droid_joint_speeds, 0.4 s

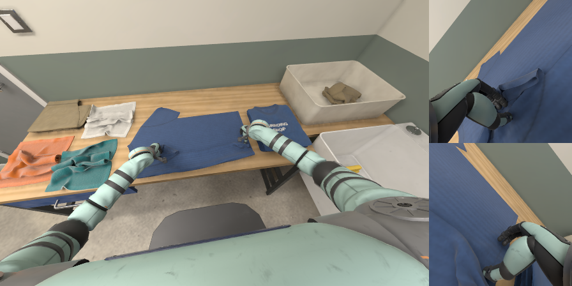R joints 28 35 -39 79 38 -61 57, 527 -247 829, -2 0 -100, 100 -1 -2, 54, tips 13 6 104, 18 72 105, 3 73 105. L joints 18 30 -34 87 23 -60 59, 493 218 818, 8 0 -100, -100 0 -8, 14, tips 13 -26 104, 17 -49 105, 3 -56 105. Torso joints 365. Base. Head -9 54. Camera 78 -11 1484, 55 -9 -83, -15 -99 0

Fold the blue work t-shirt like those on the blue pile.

[-0.16, 0.05, 0.03, 0.25, -0.05, -0.09, 0.11, 0.33, 0.000, 0.000, 0.000, 0.000, 0.000, 0.000, 0.000, 0.000, 0.000, 0.00, 0.00, 0.00, 0.00, 0.00, 0.00, 0.00, 0.82, 0.000, 0.000, 0.000, 0.000, 0.000, 0.000, 0.000, 0.000, 0.000, 0.000, 0.000, 0.000, 0.000, 0.00, 0.00]
